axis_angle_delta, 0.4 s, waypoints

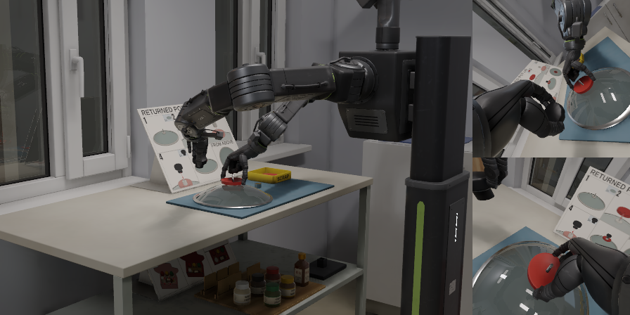R 475 141 70, -1 30 -95, 100 5 1, 44, tips 13 2 105, 13 79 106, 5 38 52, -9 35 47, -18 35 43. L 476 292 156, 24 -24 -94, -46 82 -33, 34, tips 13 -17 104, 18 -63 106, 4 -64 105, -10 -58 103, -23 -59 92. Base. Camera -732 1701 494, 60 -78 -18, -79 -61 0

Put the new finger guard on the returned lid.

right position: 0.0 0.0 0.0; gripper: 4.8; thumb: 0.0 -0.3 0.0; index: 0.0 0.2 0.0; middle: 0.0 0.0 0.1; ring: 0.0 0.0 0.0; little: 0.0 0.0 0.0
left position: 0.0 0.0 0.0; gripper: 1.9; thumb: 0.1 -1.4 -0.3; index: -0.1 0.9 -0.1; middle: 0.0 0.7 -0.1; little: 0.0 0.0 0.0
base: 0.0 0.0 0.0
